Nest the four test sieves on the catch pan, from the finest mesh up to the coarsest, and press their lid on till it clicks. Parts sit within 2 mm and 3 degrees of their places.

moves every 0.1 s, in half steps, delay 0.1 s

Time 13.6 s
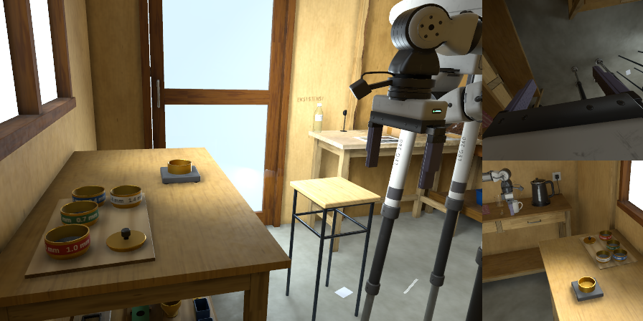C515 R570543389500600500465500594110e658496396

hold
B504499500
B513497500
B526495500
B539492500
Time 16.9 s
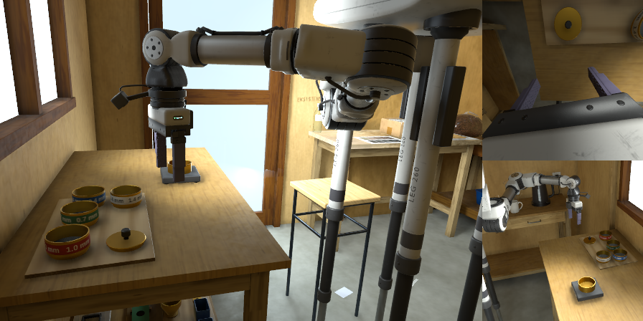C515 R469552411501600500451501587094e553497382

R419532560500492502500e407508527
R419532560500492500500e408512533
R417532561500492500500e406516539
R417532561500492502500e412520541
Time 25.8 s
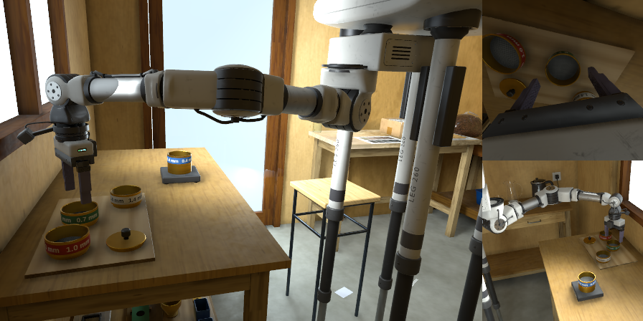C515 R413574431500600500432500573093e500512409

R500504500
R500524500
R500544500
R500546500e496518500
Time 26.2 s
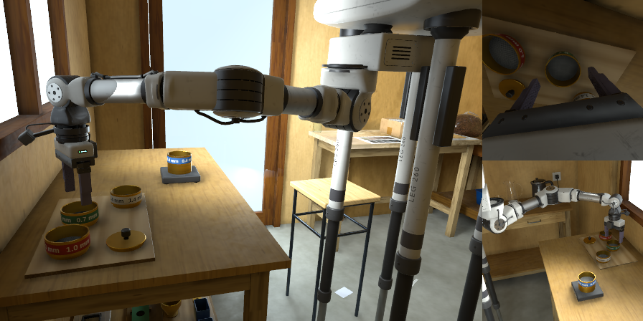C515 R413576431500600500432500573093e500513409

R500538500e498514500
R500528502e498514500
R500522500500500500472e500508500
R498512500e502504500
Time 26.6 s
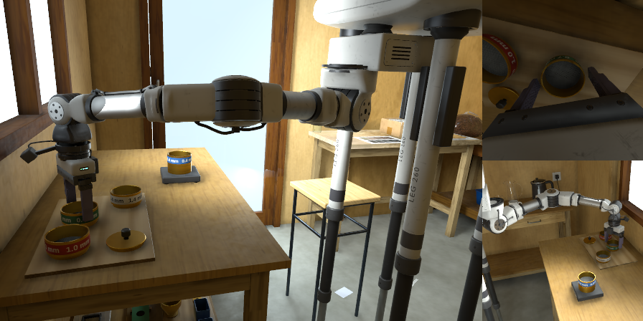C515 R413584431500600500432500573093e499517409

R500506500
hold
hold
hold
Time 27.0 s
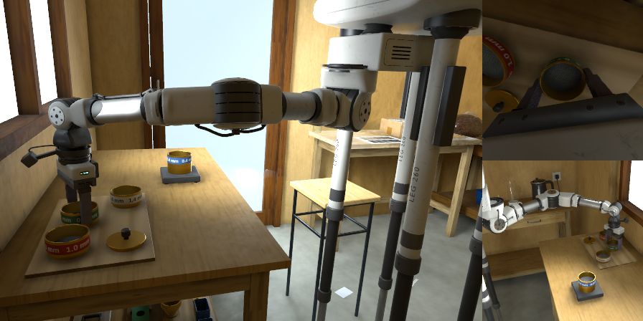C515 R413586431500600500432500573077e499518409

hold
R502476506
R507450518
R518436543
R532436568e508456500
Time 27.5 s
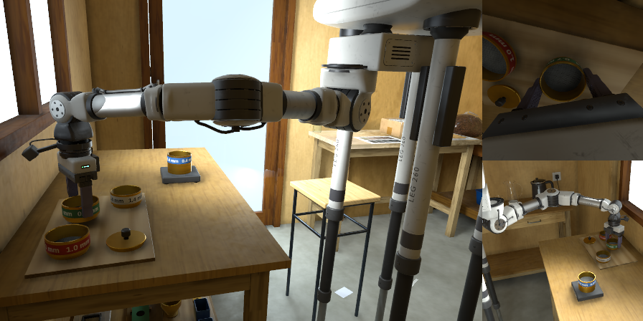C515 R413581433500600500432500573077e500515409

R538446582e506454504
R541456588
R543464592
R543470594
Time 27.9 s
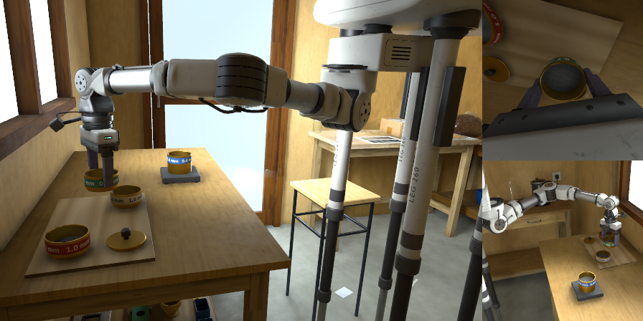C515 R421569450500600500432500573077e501507409

R543474596e491478519
R543476596e487476525
R543480596e486476529
R545484596
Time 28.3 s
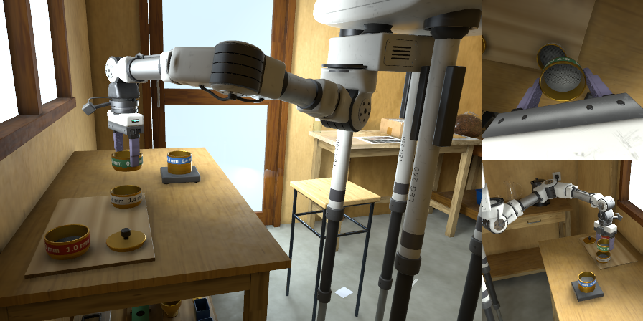C515 R430563470500600499432500573077e499501413

R545486598
R545490598
R543494598e476486545
R543496596e477486549
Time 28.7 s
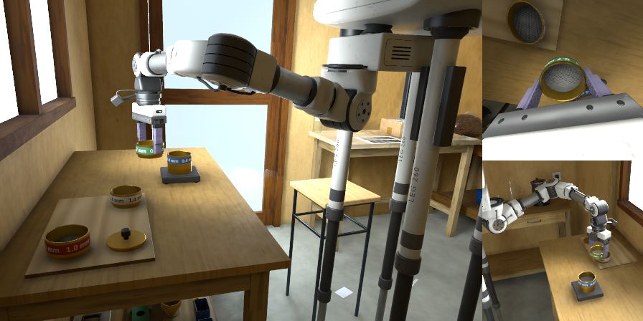C515 R440560492500600499432500573077e495499421

R545500596e475492553
R545504596e475498555
R538508582e479498551
R529510563e484500541
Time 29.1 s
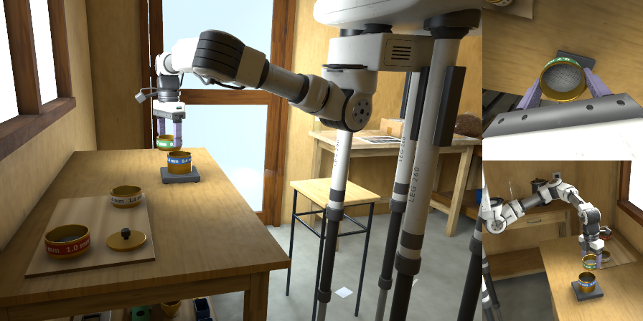C515 R450561513500600499432500573077e489496433

R516506535
R505502512
hold
hold
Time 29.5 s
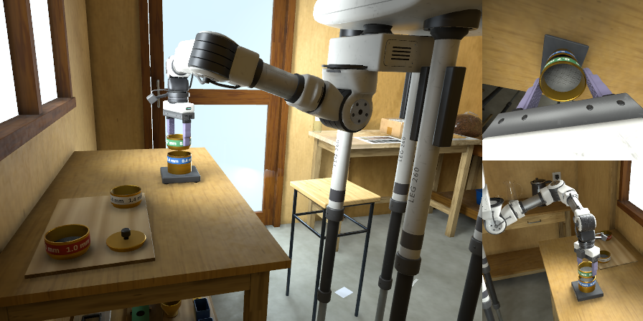C515 R454562522500600499432500573077e487497439

R500512498
R502524498
R502524500
R500520500
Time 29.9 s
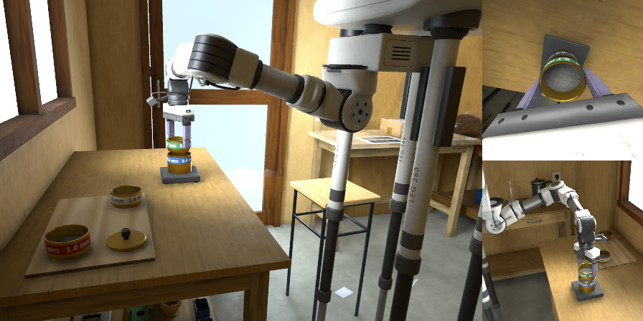C515 R454565521500600500432500573077e486498438

R500516500
R500514500500500500517
R500508500
hold
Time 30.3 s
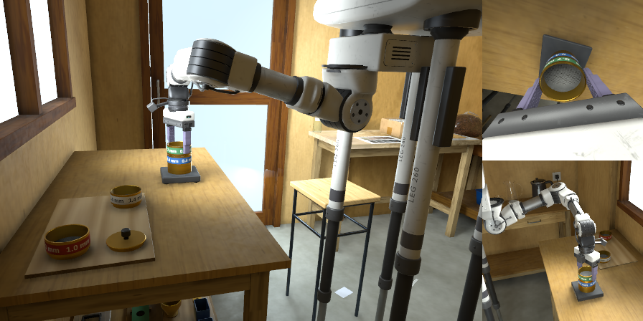C515 R454569522500600500432500573077e486500438

hold
hold
hold
R500470496e508482494
R497442486e513468489
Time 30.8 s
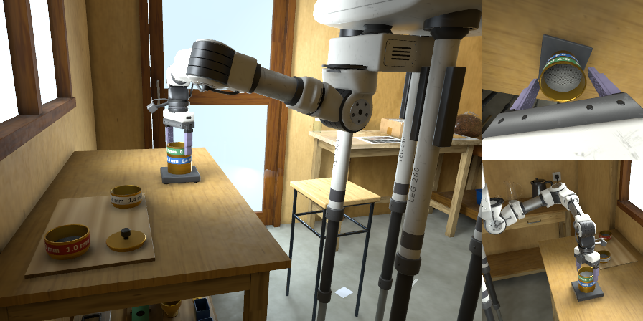C515 R454569522500600500432500573094e486500438

R488438459e522470469
R480452427e529482446
R473472405e535490434
R470488397e534502432
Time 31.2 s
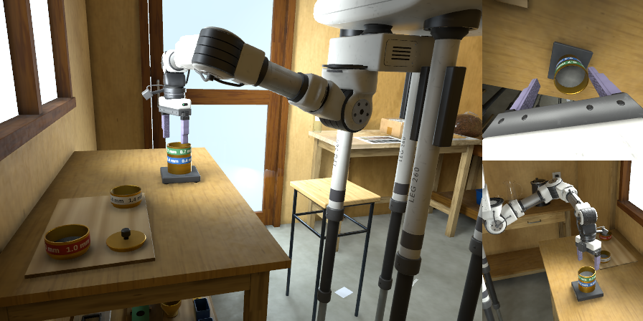C515 R451557512500600500432500573094e490495432

R470500395e537506434
R470506395e537508438
R470510395500500500500e537512442
R470512395e535514448
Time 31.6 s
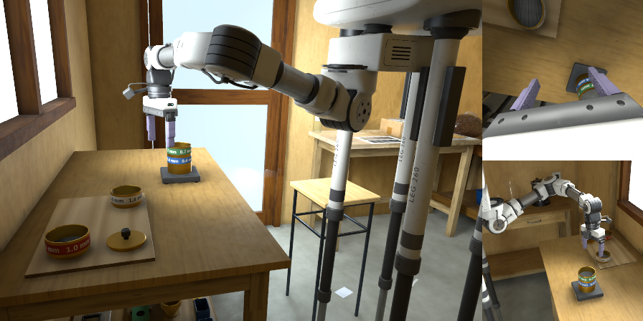C515 R445556490500600500432500573094e498495417

R470516395e533518452
R470518395e532516458
R472520395e530516462
R472520395e528516466
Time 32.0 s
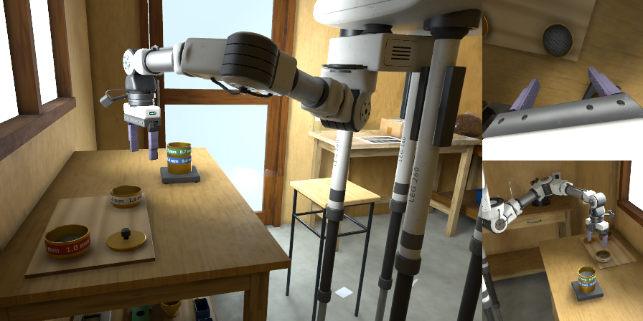C515 R439559467500600500432500573094e506499407

R470520395
R470522397
R472522397
R472522397e515516483
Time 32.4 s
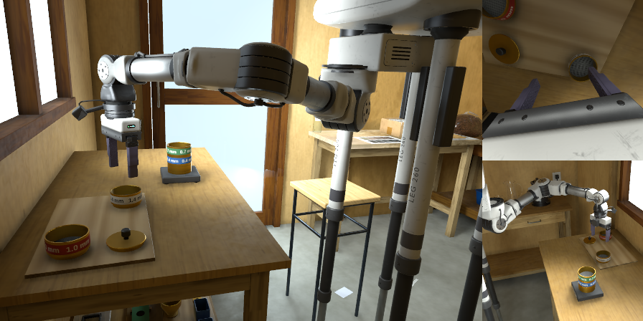C515 R433564444500600501432500573094e511504400

R470524395e509512489
R470524395
R470522397
R473520399
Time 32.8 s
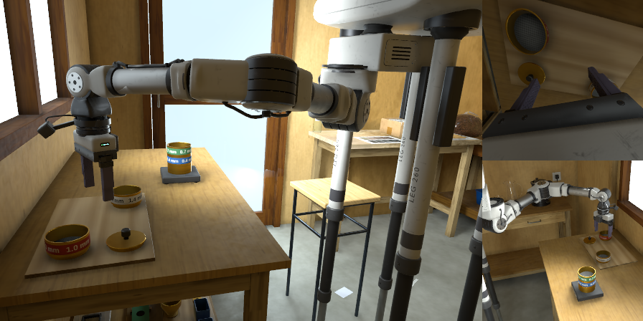C515 R427569421500600501432500573094e513508397

R475518413
R480516431e490512507
R488508463
R497502488
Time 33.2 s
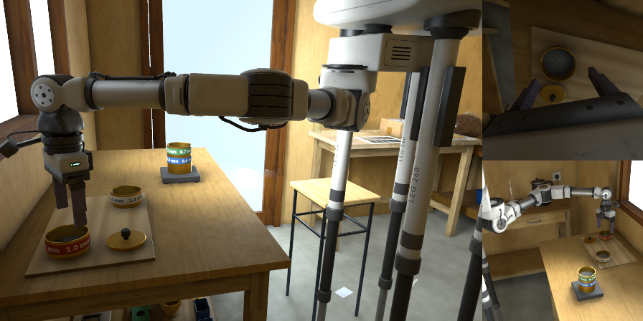C515 R422573402500600501432499573094e511513398

hold
R500500500498500500500
R498502500
R498522500
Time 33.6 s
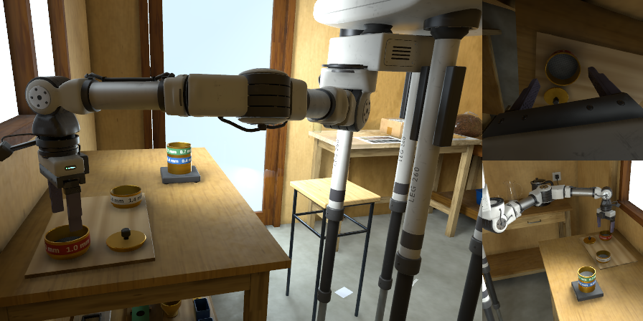C515 R421574400500600500432500573094e511513398

R498544498
R498548498
R498540500
R500530502
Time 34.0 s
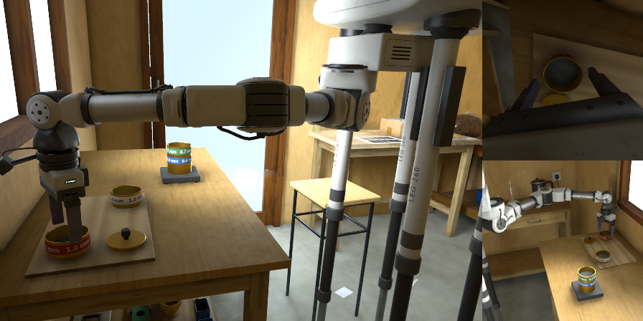C515 R421581400500600500432500573094e511517398

R500522500500500500472
R500512498
R500506500
hold
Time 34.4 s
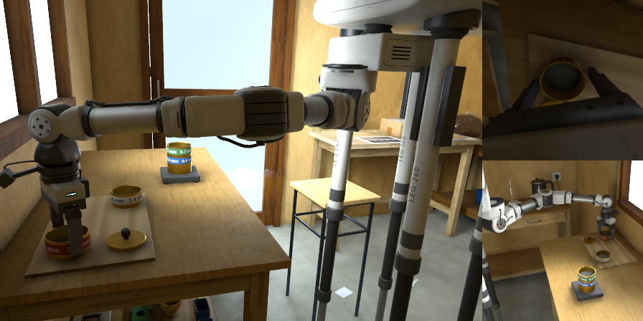C515 R421586400500600500432500573090e510520398

hold
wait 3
R502502500
Re500492500
hold
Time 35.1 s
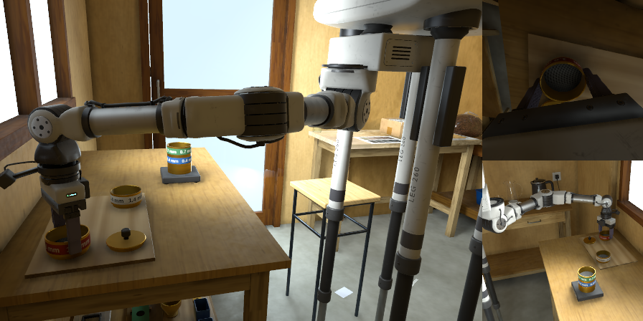C515 R421586400500600500432500573077e510520398

hold
hold
R503486512
R507468528
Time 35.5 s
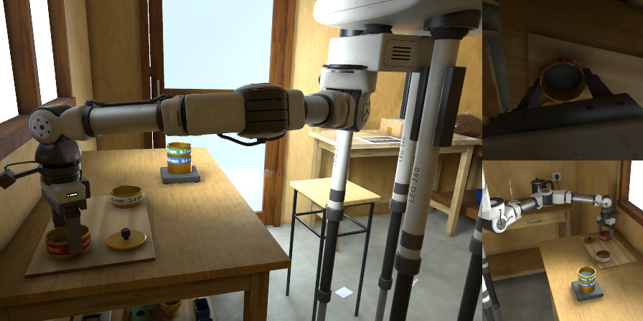C515 R421586400500600500432500573077e510519398

R515456555
R522456581
R527460595e510466497
R527462599e506468502
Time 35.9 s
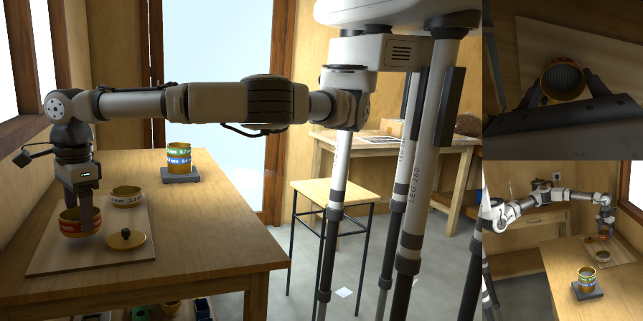C515 R423580409500600500432500573077e512514397

R527464601e500472506
R527466601502500500500e495474510
R527466601e491472515
R528468603e485476519
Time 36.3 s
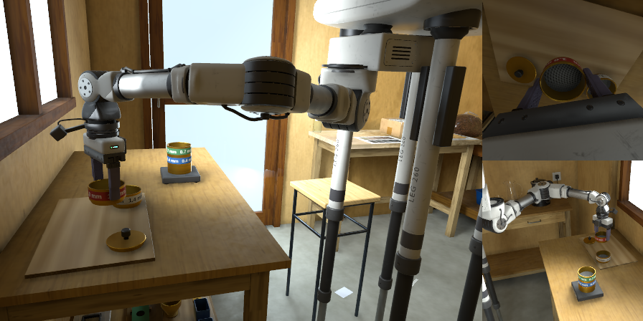C515 R430570433500600500432500573077e513508398

R528470603e481478523
R527474601e477478527
R528474603
R530474603
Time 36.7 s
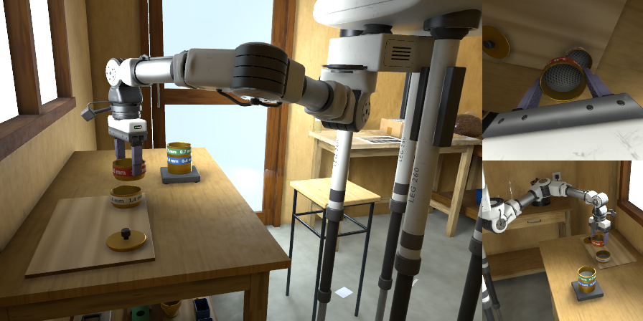C515 R436564456500600500432500573077e509502403

R530474603e470480540
R528476603e470476544
R528480603e467482548
R528482603e465488552
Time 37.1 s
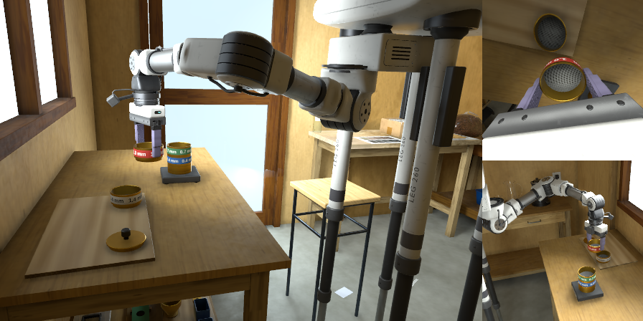C515 R442559478500600500432500573077e502498411

R530484605e465486558
R530484605e465486564
R530488605
R530492603e459520564
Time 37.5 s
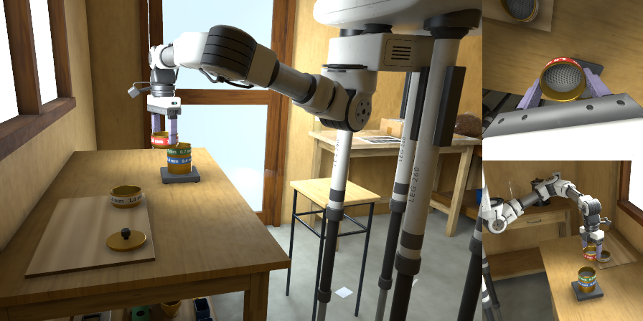C515 R448555501500600499432500573077e494495424

R525498589e465524558
R518502569
R510500538
R505500512
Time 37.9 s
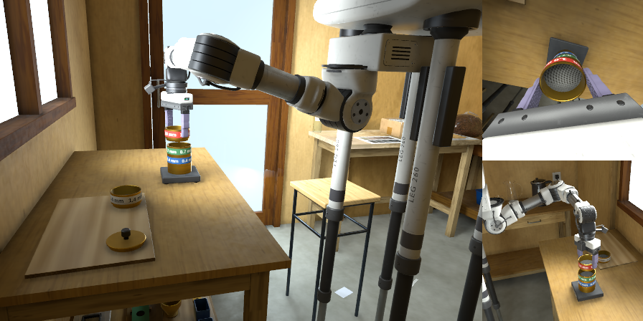C515 R453554520500600500432500573077e487498437

hold
hold
hold
hold
R500512498
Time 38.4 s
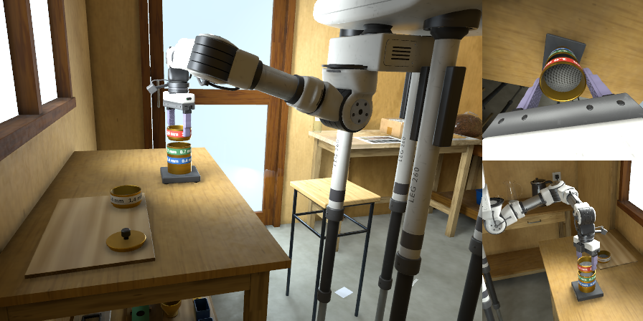C515 R454555522500600500432500573077e487498438

R500524498
R500524498
R500520498
R500516500
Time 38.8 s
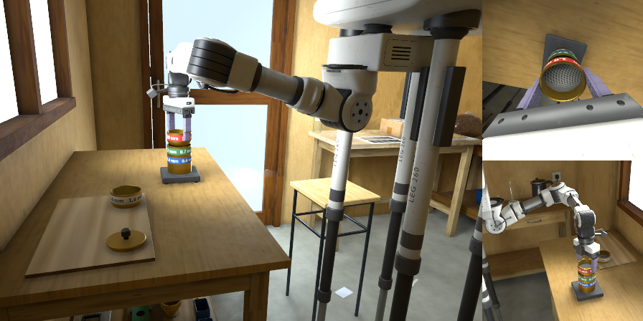C515 R454558522500600500432500573077e486500438

R500514500500500500517
R500508500
hold
hold
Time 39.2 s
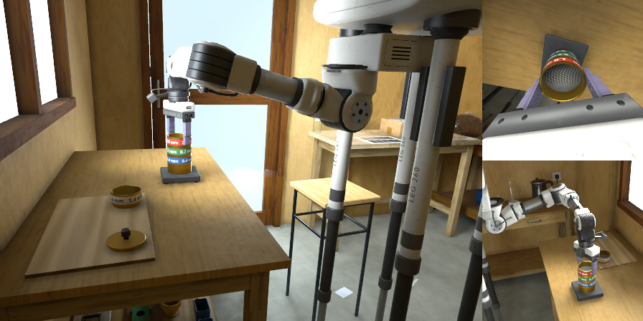C515 R454561522500600500432500573077e486501438

hold
hold
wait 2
R500474498
R498450492e510474495
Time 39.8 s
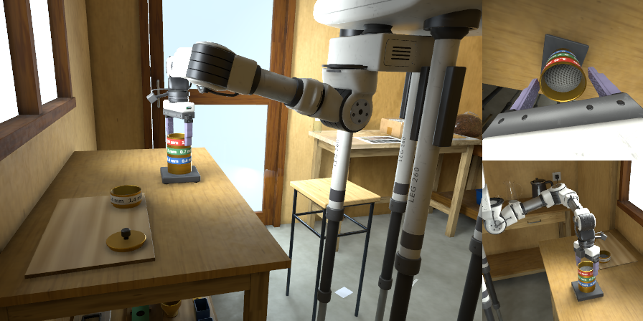C515 R454561521500600500432500573094e486501438

R486450469e515474481
R477466443e520484463
R468488422
R463506412
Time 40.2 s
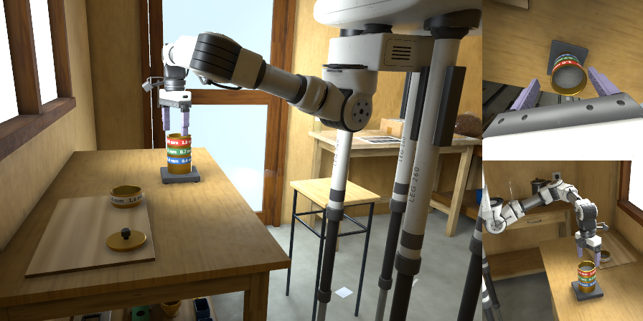C515 R451552515500600500432500573094e489497433

R463520410
R465528412
R465534412e523518453
R463536414e524518457
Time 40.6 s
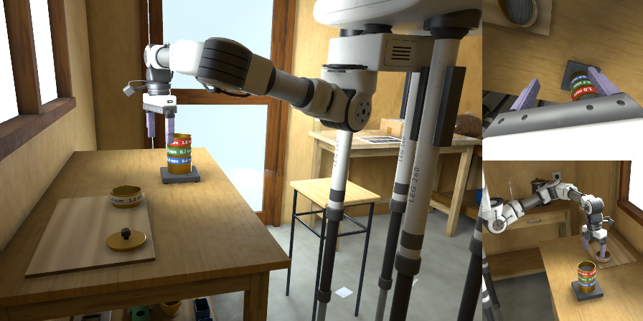C515 R444555495500600500432500573094e494501421

R463540416e520522463
R467542416
R468544418
R468546422
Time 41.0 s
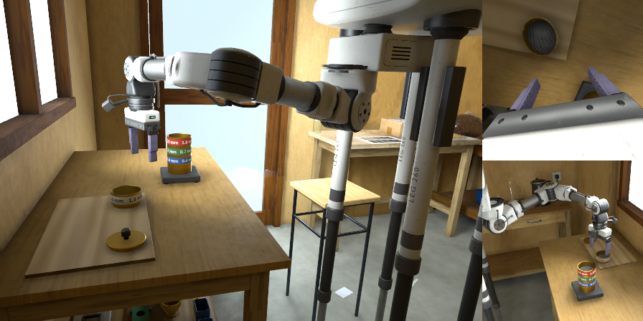C515 R436564477500600500432500573094e499506412

R472542433
R479534449e507514488
R488520471
hold
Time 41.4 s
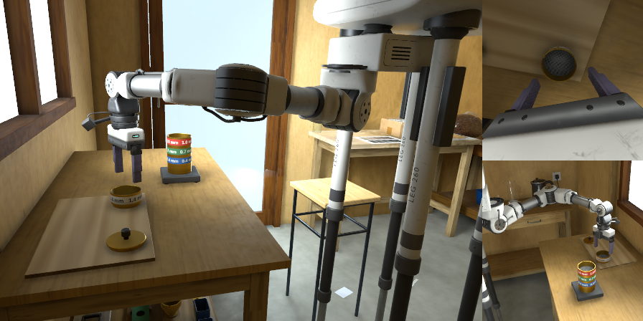C515 R430573462500600500432500573094e502511407

hold
hold
hold
R500522500
R500544498
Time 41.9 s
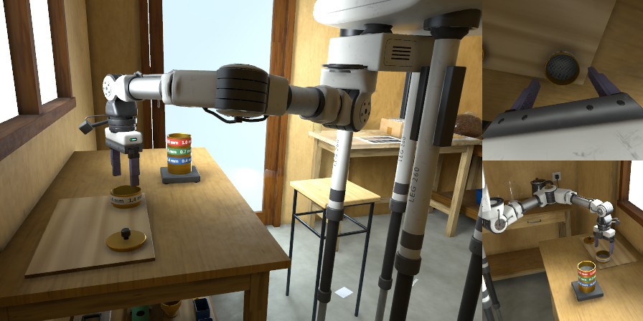C515 R430574461500600500432500573094e502512407

R500548498
R500538498
R500528500
R500522500500500500472
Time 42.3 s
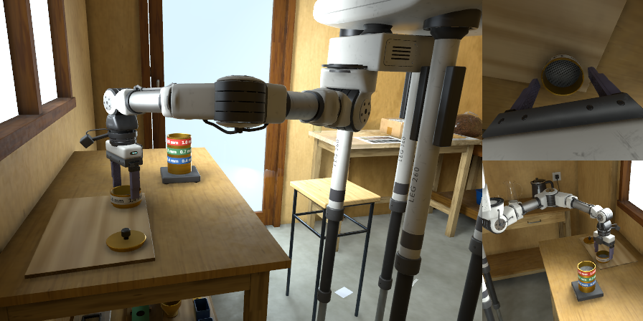C515 R430583460500600500432500573094e501517407

R500514500
R500506500
hold
hold
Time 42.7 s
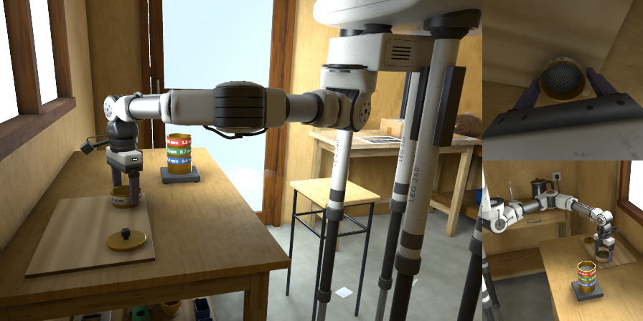C515 R430586460500600500432500573081e501519407

hold
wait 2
R502478508e498480504
R507452520
R516432541
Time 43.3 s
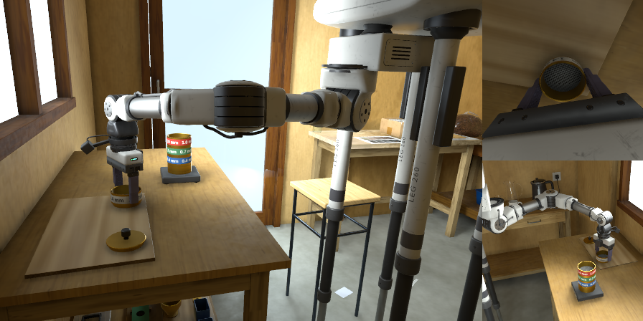C515 R430585461500600500432500573076e501517407

R525426559
R528426569e487458525
R528428571e486458529
R530432574e484462533
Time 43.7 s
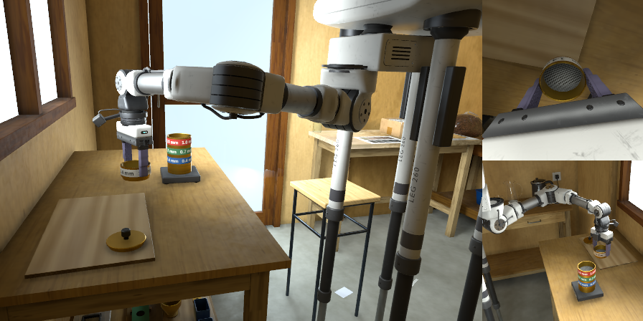C515 R434569472500600500432500573076e500509410

R532436576e484460537
R532440580
R532444582
R535450586
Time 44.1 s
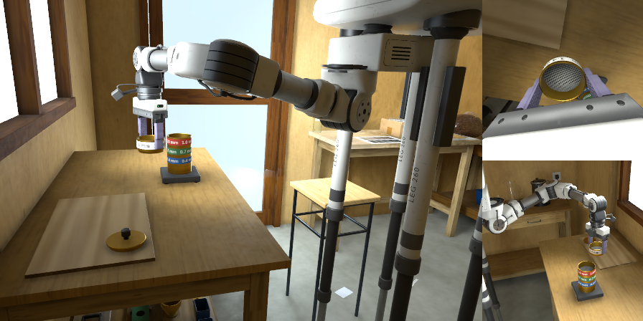C515 R441555489500600500432500573076e496500418

R535456588e479472553
R537470592e479474557
R537482590e479482559
R532502578e481494551
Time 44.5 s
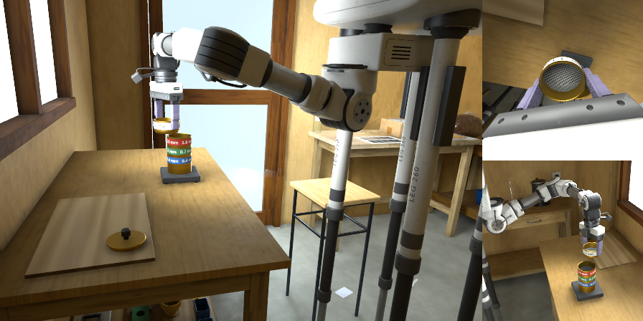C515 R449546509500600500432500573076e491495430

R523514561
R514512533
R505504510
hold
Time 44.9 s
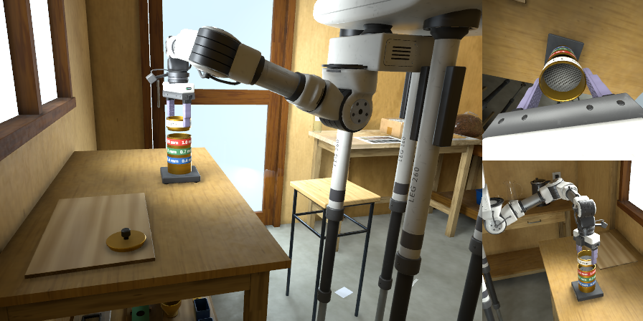C515 R454547522500600500432500573076e488494439

hold
hold
R500512498
R500524496
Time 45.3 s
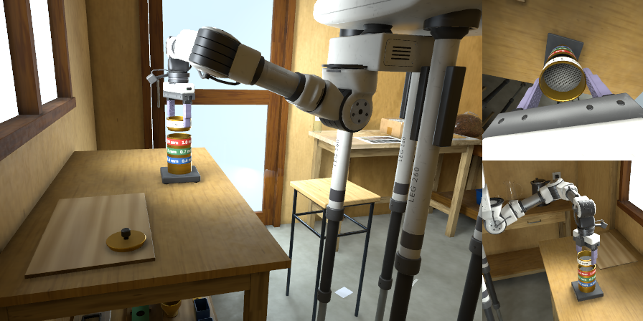C515 R454547522500600500432500573076e488494439

R500524498
R500520500
R502516500
R500514500500500500518
